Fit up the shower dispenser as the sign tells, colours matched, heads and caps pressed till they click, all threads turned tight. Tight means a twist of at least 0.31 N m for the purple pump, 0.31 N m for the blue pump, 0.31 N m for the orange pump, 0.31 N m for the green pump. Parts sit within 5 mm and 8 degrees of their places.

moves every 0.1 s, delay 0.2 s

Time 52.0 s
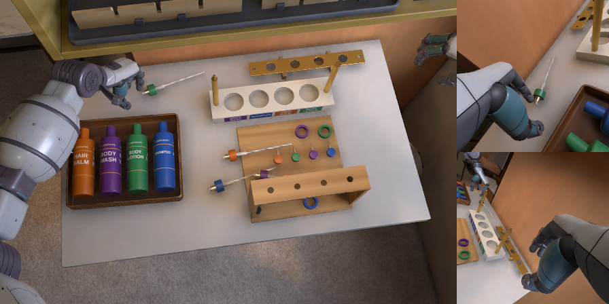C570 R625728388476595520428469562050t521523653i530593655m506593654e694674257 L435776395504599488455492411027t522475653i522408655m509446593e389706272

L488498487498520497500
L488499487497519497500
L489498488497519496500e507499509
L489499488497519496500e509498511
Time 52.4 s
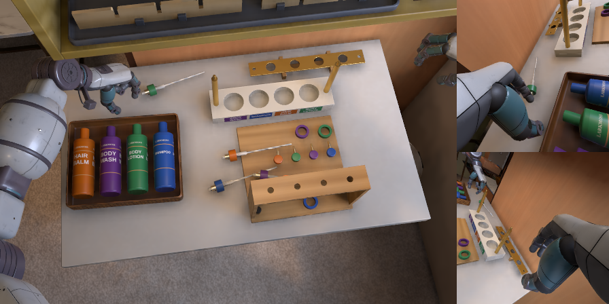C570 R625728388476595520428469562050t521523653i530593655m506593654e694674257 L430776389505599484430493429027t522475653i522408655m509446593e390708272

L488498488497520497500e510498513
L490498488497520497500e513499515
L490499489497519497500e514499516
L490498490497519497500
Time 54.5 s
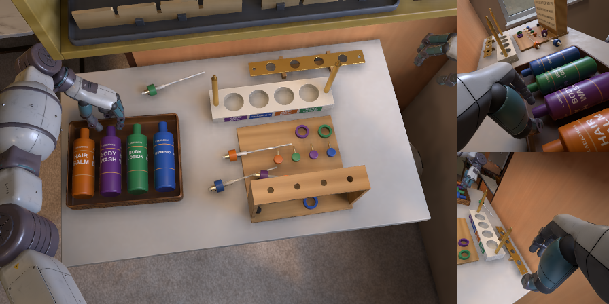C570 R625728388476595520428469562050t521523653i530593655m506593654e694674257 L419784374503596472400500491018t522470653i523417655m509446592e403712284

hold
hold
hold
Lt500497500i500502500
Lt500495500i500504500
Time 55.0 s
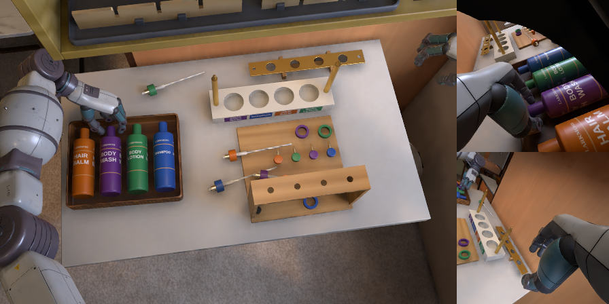C570 R625728388476595520428469562050t521523653i530593655m506593654e694674257 L419786374503596473400500491018t522468653i523415655m509446593e403712284

hold
Lt500496500i500504500
Lt499496500i500504500
Li500504500
Lt500495499i501505499m500500499
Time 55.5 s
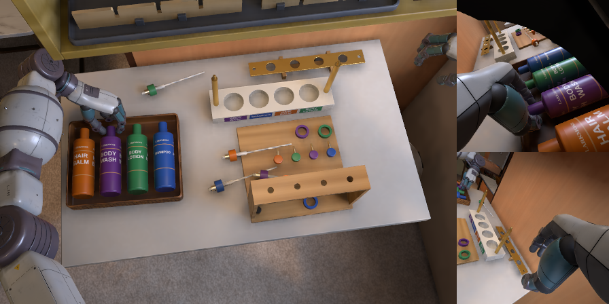C570 R625728388476595520428469562050t521523653i530593655m506593654e694674257 L419786374503596473400500491010t522463653i523419655m509446593e403712284

Lt502482494i503518494m500500497
Lt504469488i506530488m500501496
Lt504466486i506533486m500500496
Lt503466486i504535485m500500496
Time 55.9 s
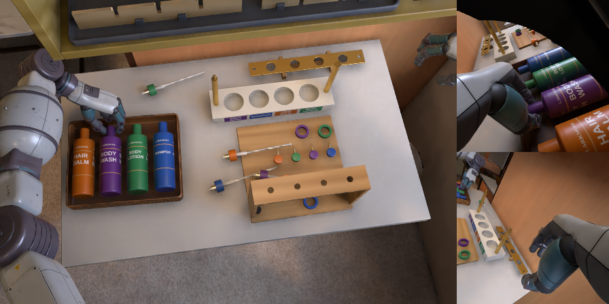C570 R625728388476595520428469562050t521523653i530593655m506593654e694674257 L419786374503596473400500491005t522460653i526422655m509446590e403712284

Lt504468487m500500496
Lt506468487m500500496
Lm500500496
hold
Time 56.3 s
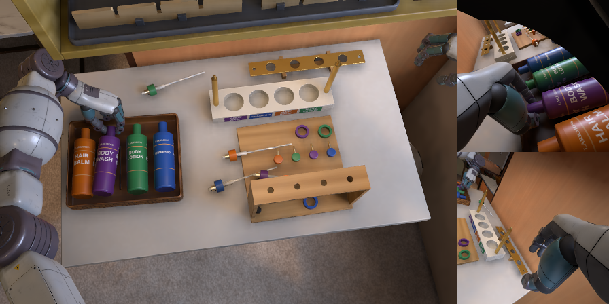C570 R625728388476595520428469562050t521523653i530593655m506593654e694674257 L419785374503596473400500490004t520459652i526422655m509446585e403712284

L500499500m500500496
L500495499503500500500
L500488498506500500500
L500478494511500501500t507467487m500499498
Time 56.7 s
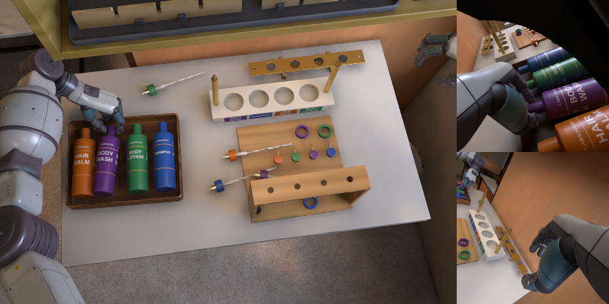C570 R625728388476595520428469562050t521523653i530593655m506593654e694674257 L420785374503596474400500491004t520459652i526422655m509446580e402712283

L500471492516500501500
L500468490519500501500
L500468490520500501500e461488454
L501467490520500501500
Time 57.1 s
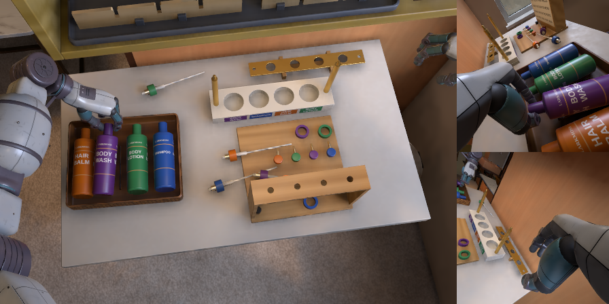C570 R625728388476595520428469562050t521523653i530593655m506593654e694674257 L419777372500599490400499491005t521459652i526422655m509445579e391710273

L501468490520500501500t507467486m500499500
L501470490520500501500
L500470491520500501500
L500472491519500500500
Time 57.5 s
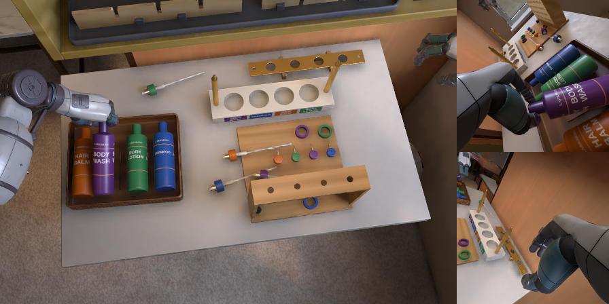C570 R625728388476595520428469562050t521523653i530593655m506593654e694674257 L420762369497598521400499491005t521459652i526422655m509444579e374704251

L500473491519500500500
L501474492520500501500e483488463
L501475492520500501500t507467487
L501477493520501501500
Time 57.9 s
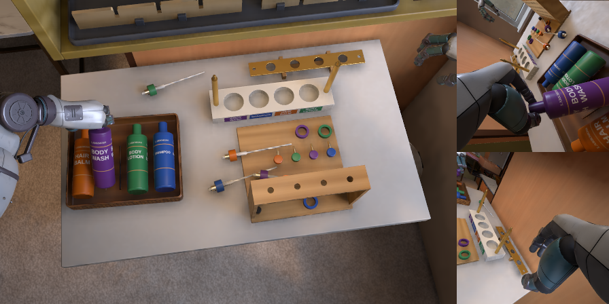C570 R625728388476595520428469562050t521523653i530593655m506593654e694674257 L420751367495588546400500490005t522459652i526422655m509444579e367701236

L500478494520501501500
L500479495520500502500
L500481496519500502500
L500482498519500501500
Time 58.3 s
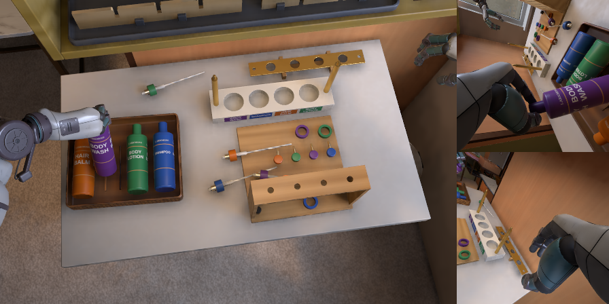C570 R625728388476595520428469562050t521523653i530593655m506593654e694674257 L420742366494574567400500491006t523459653i526422655m509444579e363698226

L500484499520500501500
L500486500520500501500
L500487501518500502500t507467486
L500490501514500501500
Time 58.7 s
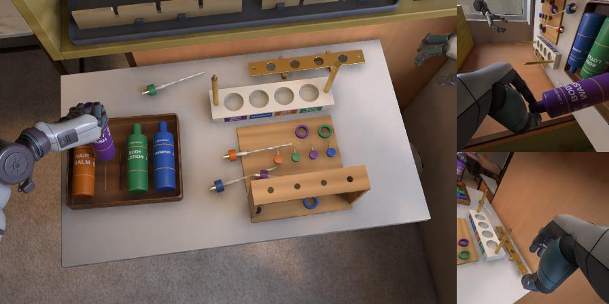C570 R625728388476595520428469562050t521523653i530593655m506593654e694674257 L420733366492551586400501490006t523459653i526422655m509444579e361695213

L500494501509500501500
L500497500505500500500
hold
L500500500
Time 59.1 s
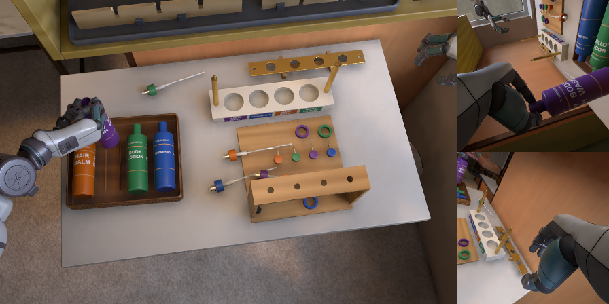C570 R625728388476595520428469562050t521523653i530593655m506593654e694674257 L420730367491538592400500490006t525459653i526422655m509444579e360696211

hold
hold
hold
L504494501e500495504
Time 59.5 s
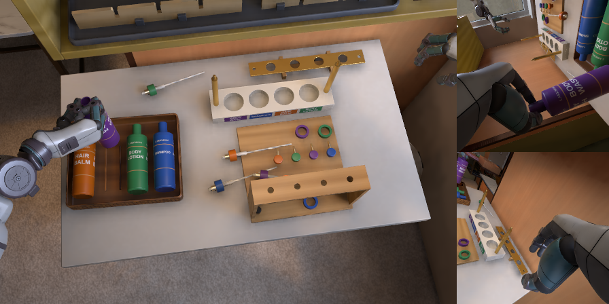C570 R625728388476595520428469562050t521523653i530593655m506593654e694674257 L420730367491537592400501490006t525459653i526422655m509444579e360696210

L509486503e500493507
L518472506501499499500e500491511
L525464508e501493516
L531457510501498498500e502494520
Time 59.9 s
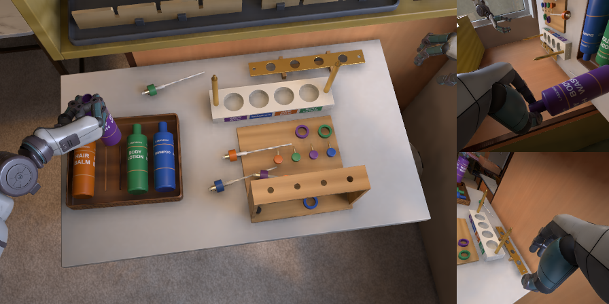C570 R625728388476595520428469562050t521523653i530593655m506593654e694674257 L422726368491537592400501490006t525459653i526422655m509444579e360695211

L534457511501497498500
L539461510502497498500
L541465510502497498500
L546471510502496498500
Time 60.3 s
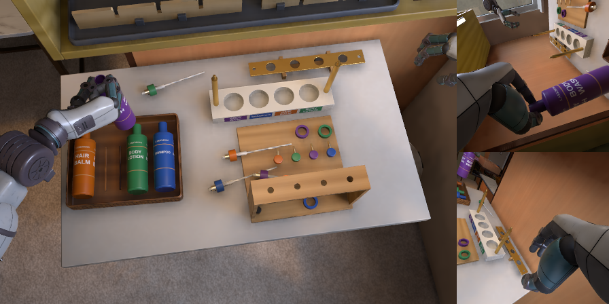C570 R625728388476595520428469562050t521523653i530593655m506593654e694674257 L437708372488536593401503486006t525459653i526422655m509444579e362693222

L550478509501495499500t503467487
L554486508501494500500
L555492507502494500500
L556499506502493500500
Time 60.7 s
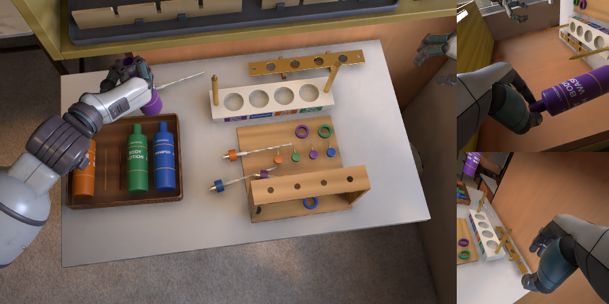C570 R625728388476595520428469562050t521523653i530593655m506593654e694674257 L456698376483534592402505480006t525459653i526422655m509444579e368703238

L555504505502493500500
L556510504502493500500
L555513504502493501500
L555516504501493501500e548533542
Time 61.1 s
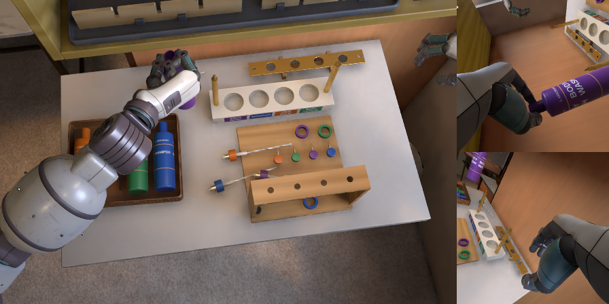C570 R625728388476595520428469562050t521523653i530593655m506593654e694674257 L475698378475533591404506472006t524459653i526422655m509444579e379714252

L554519506501493502500e549530538
L549526510501493502500
L542533514501493503500
L530542519500494503500
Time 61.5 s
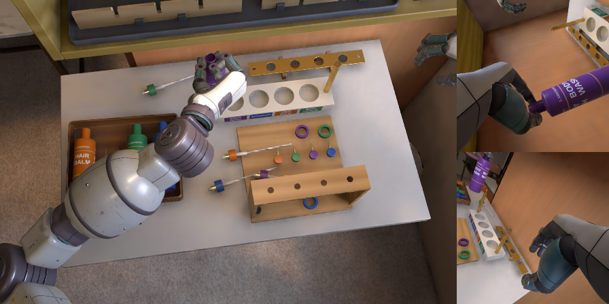C570 R625728388476595520428469562050t521523653i530593655m506593654e694674257 L499706381465530589408505462006t524459653i526422655m509444579e403731272

L519546522500495504500
L507549523499496504500
L500547522499497504500e512515497
L497536517e506509497
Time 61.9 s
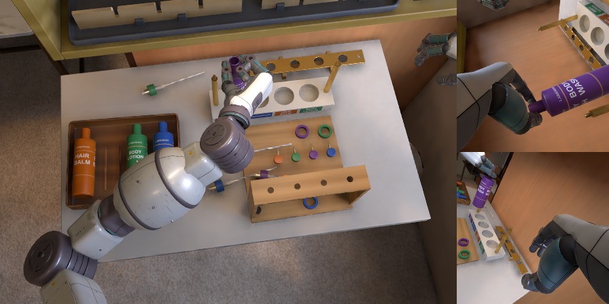C570 R625728388476595520428469562050t521523653i530593655m506593654e694674257 L507721388457529586411501455006t524459653i526422655m509444579e414740276

L497523511500499502500e503505498
L499512505
L499505502
hold
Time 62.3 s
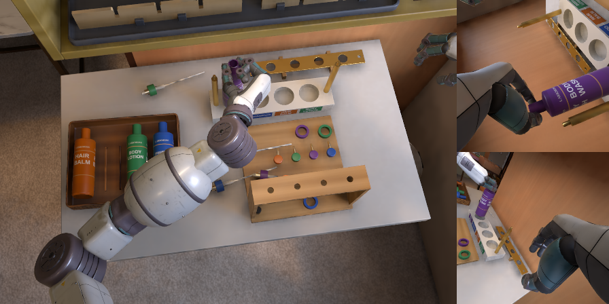C570 R625728388476595520428469562050t521523653i530593655m506593654e694674257 L506734394454528584412498452006t524459653i526422655m509444579e418744275

hold
L500500500
hold
hold
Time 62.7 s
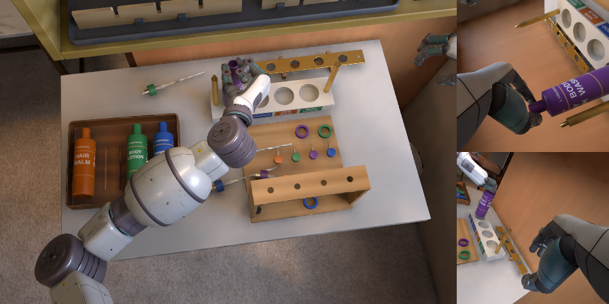C570 R625728388476595520428469562050t521523653i530593655m506593654e694674257 L506735395454528584412498453006t524459653i526422655m509444579e418745275

L501501501
L502503503
L503506503
L503507503
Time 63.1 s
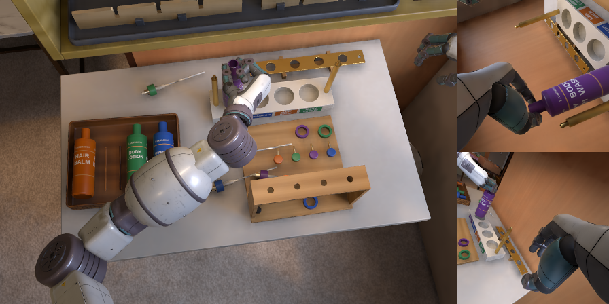C570 R625728388476595520428469562050t521523653i530593655m506593654e694674257 L507735395454528584412498453006t524459653i526422655m509444579e419745275

L502508502
L501507501
L500507500
L500505499
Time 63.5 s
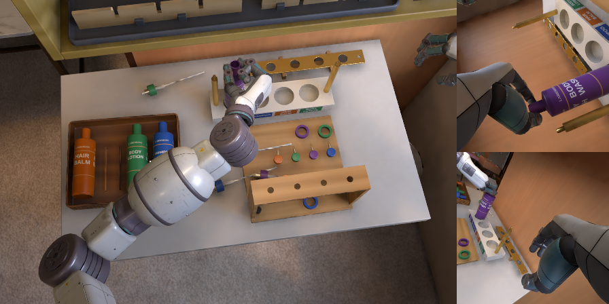C570 R625728388476595520428469562050t521523653i530593655m506593654e694674257 L507738396454528584412498453006t524459653i526422655m509444579e420746275

L500504499
hold
L500500500
hold
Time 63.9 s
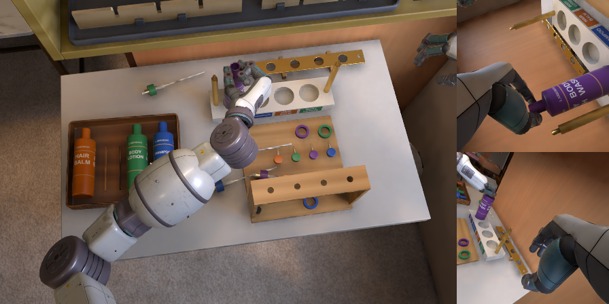C570 R625728388476595520428469562050t521523653i530593655m506593654e694674257 L507740396454528584412498453006t524459653i526422655m509444579e420747274

hold
L499503499
L499505497501500500500
L499507496502500499500
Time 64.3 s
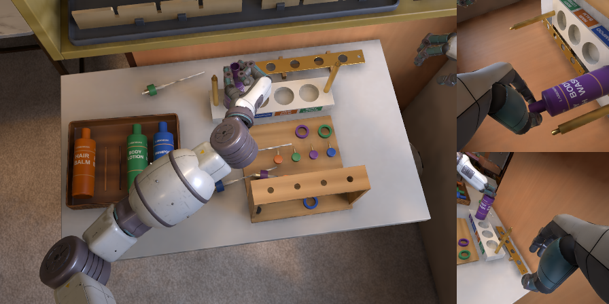C570 R625728388476595520428469562050t521523653i530593655m506593654e694674257 L507740396454528584412498453006t524459653i526422655m509444579e420747274

L499506497
hold
L500501499501500500500
hold
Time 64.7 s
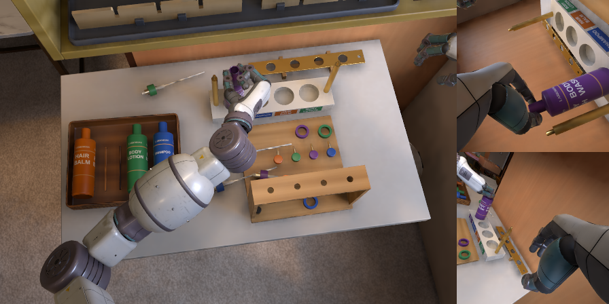C570 R625728388476595520428469562050t521523653i530593655m506593654e694674257 L507742395454527585412499453006t524459653i526422655m509444579e420749271

hold
hold
Lt502483495i501519494
Lt499500500i500501500
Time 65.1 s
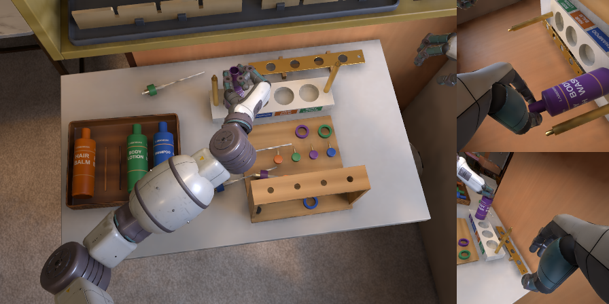C570 R625728388476595520428469562050t521523653i530593655m506593654e694674257 L507742394454526585412500453006t524459653i526422655m509444579e420750271

Lt500501500i501500500
Li501499500
hold
Lt500500499i500499500
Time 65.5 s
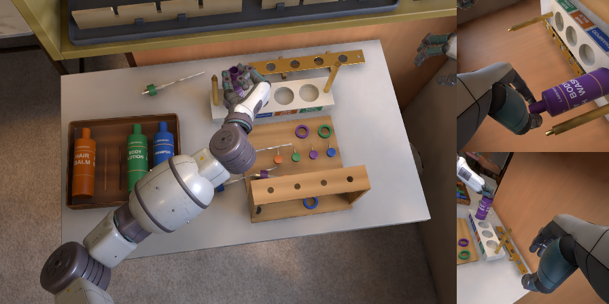C570 R625728388476595520428469562050t521523653i530593655m506593654e694674257 L507743394454526585412500453009t524462653i526420655m509444579e420750271

Lt500504499i499496499m500500501
Lt499510500i498492499m500501506
Lt498509501i497493500m500500507
Lt498505501i498497501m500500507
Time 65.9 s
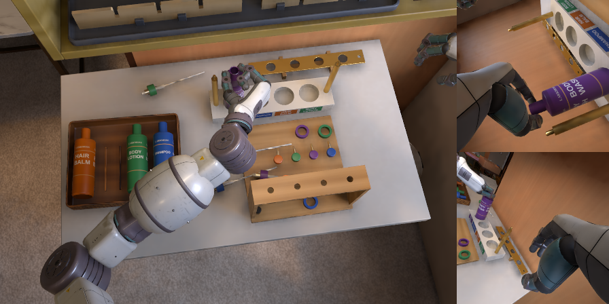C570 R625728388476595520428469562050t521523653i530593655m506593654e694674257 L507742394454526585412500453013t524464652i525417655m509444579e420750271

Li499501500m500500507
Lt499499500m500501506
Lm500501505
Lm500500502
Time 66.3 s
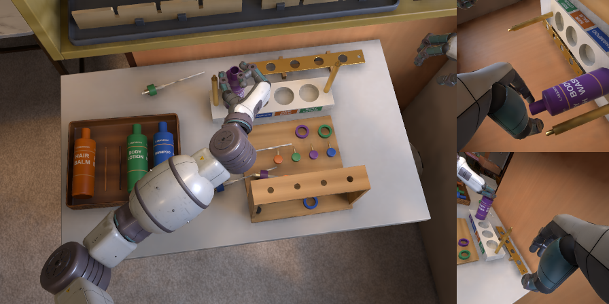C570 R625728388476595520428469562050t521523653i530593655m506593654e694674257 L507742394454526585412500453022t522471653i523413655m509445589e420750271

L499497500m500500501
L499490500
L499482501498501499500
L498475501494503497500
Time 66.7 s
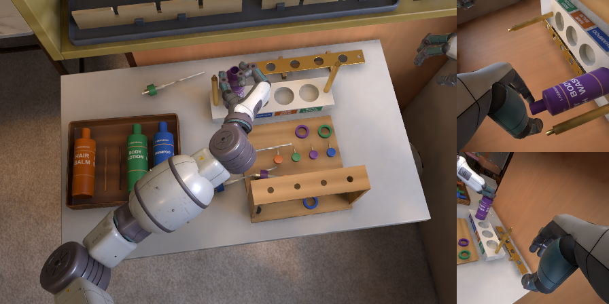C570 R625728388476595520428469562050t521523653i530593655m506593654e694674257 L507742394454526585412500453020t522470653i523413655m509445592e420750271

L495475500490505494500
L493481500486506492500
L491489499484507491500
L490492499484507491500
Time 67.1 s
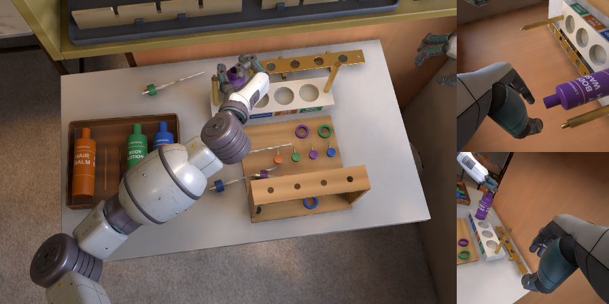C570 R625728388476595520428469562050t521523653i530593655m506593654e694674257 L506733394461539583409500458020t522470653i523413655m509446592e415740276

L486495496484507491500
L482497492483507491500
L477498488483507491500
L474500486483508491500
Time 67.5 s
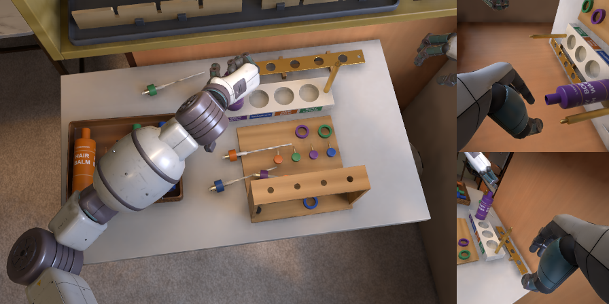C570 R625728388476595520428469562050t521523653i530593655m506593654e694674257 L501731392475560576406503466020t522470653i523413655m509446592e406730276

L473502486484508490500
L473502486484507490500
L474503486483507491500
L473503486483507491500
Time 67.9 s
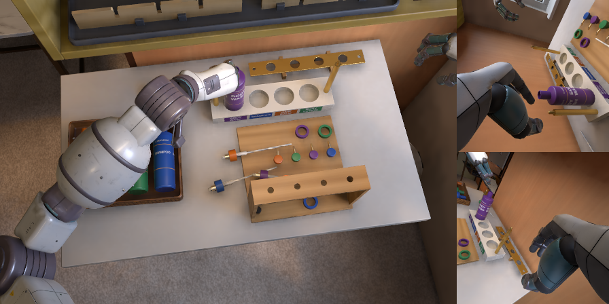C570 R625728388476595520428469562050t521523653i530593655m506593654e694674257 L493732386489576564404508474020t522470653i523413655m509446592e398724272

L473505487483507491500
L473507488483507491500e490494492
L473511490483507491500e493497494
L472514492483507491500e497501496
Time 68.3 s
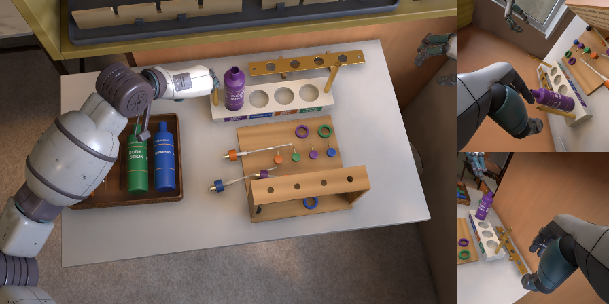C570 R625728388476595520428469562050t521523653i530593655m506593654e694674257 L482734379507590543403516482020t522470653i523413655m509446592e390720267

L471519495484508491500e502505498
L471523497484508491500
L471530500483507491500
L471538503483507492500
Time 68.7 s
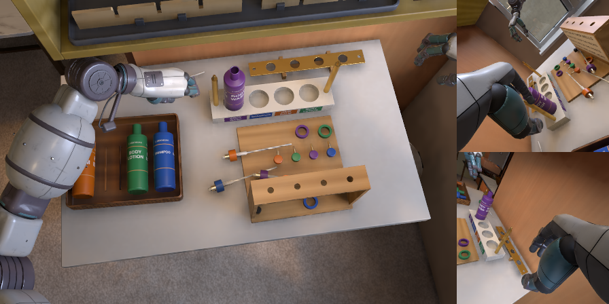C570 R625728388476595520428469562050t521523653i530593655m506593654e694674257 L472741376522595521404525488020t522470653i523413655m509446592e390721266

L471544507484507492500
L471548510484507492500
L473550511484506493500
L475548512486506494500e534501533
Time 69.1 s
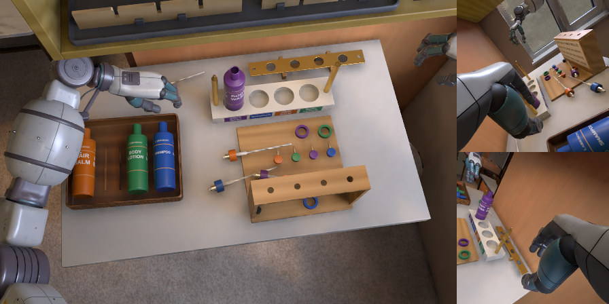C570 R625728388476595520428469562050t521523653i530593655m506593654e694674257 L462754376534594500406534491020t522470653i523413655m509446592e395724269

L478542510488505495500e534496534
L484532506491504497500
L491519503494503499500
L495510501
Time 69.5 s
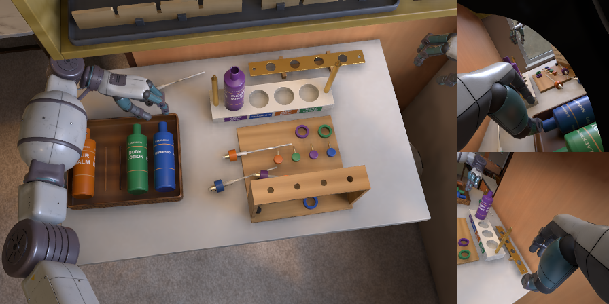C570 R625728388476595520428469562050t521523653i530593655m506593654e694674257 L452771379543588481410542491020t522470653i523413655m509446592e408726281

hold
L499502500500500501500
hold
hold
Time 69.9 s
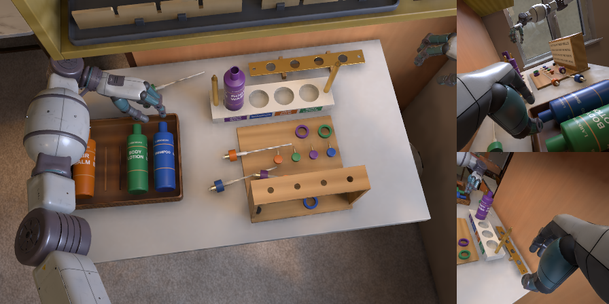C570 R625728388476595520428469562050t521523653i530593655m506593654e694674257 L450775380543587477410543491020t522470653i523413655m509446592e414725286

hold
L504507498t500499500
L507514496t500498500i500501500
L510521494t501490498i501508498m500500498
L510521495t500499500i500502500m500500501
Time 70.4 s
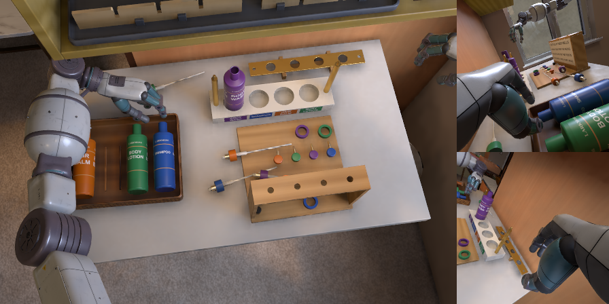C570 R625728388476595520428469562050t521523653i530593655m506593654e694674257 L452778379543587477410542491019t522469653i523414655m509446592e415726286

L509518495t500494499i500505499m500500499
L507513496t499504501i499497501m500500501
L504507498
hold
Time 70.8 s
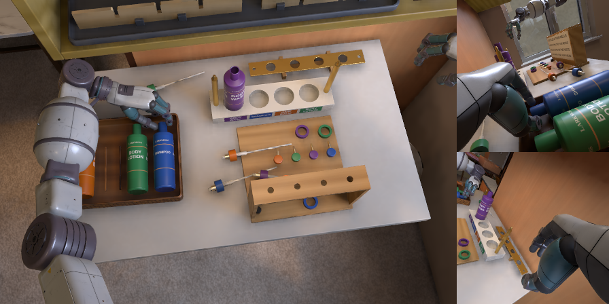C570 R625728388476595520428469562050t521523653i530593655m506593654e694674257 L455785377543587476410542491012t522464653i523418654m509446592e416730285

Lt500502500
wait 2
Lt500495500i500503500
Li500504500
Lt500495500i500504500
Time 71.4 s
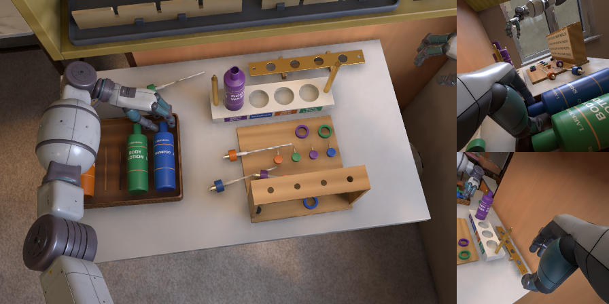C570 R625728388476595520428469562050t521523653i530593655m506593654e694674257 L456786377543587477410542491017t521468653i523415655m509446593e416731284

Lt500496500i501504500
Lt500496500i501504500
Lt500501500i500501500
Lt501488496i502513496m500500498
Lt503474491i504525491m500501496
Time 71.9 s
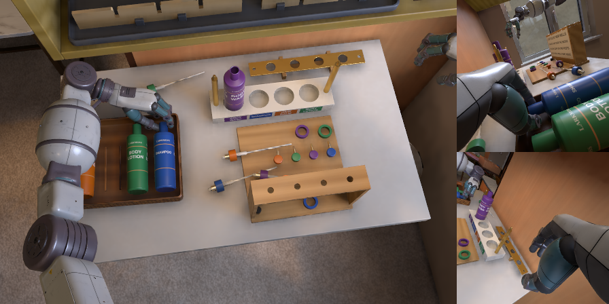C570 R625728388476595520428469562050t521523653i530593655m506593654e694674257 L456786377543587477410542491009t521462653i523420655m509446593e416731284

Lt504465486i506533486
Lm500500496
Lt504466486i506533486m500500496
Lm500500496
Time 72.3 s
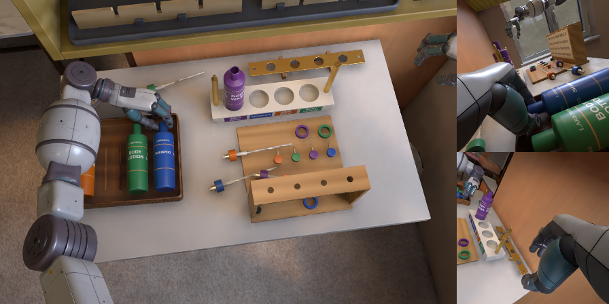C570 R625728388476595520428469562050t521523653i530593655m506593654e694674257 L456786377543587477410542491005t522460652i523422654m509446589e416731284

Lm500500496
hold
Lt504467487m500500496
L499499500
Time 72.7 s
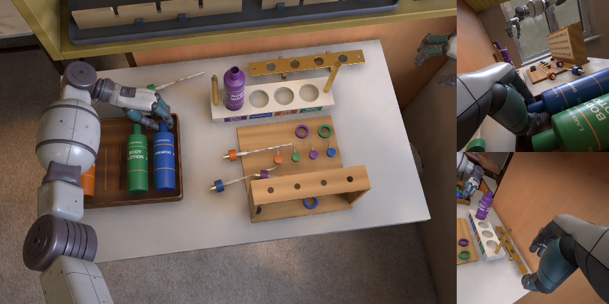C570 R625728388476595520428469562050t521523653i530593655m506593654e694674257 L456786377543587477410542491005t522459652i525422654m509446584e416731284

L500494499503500500500
L500487498506500501500m500499498
L500479494511500501500e472501477
L501471492516500501500e466501471
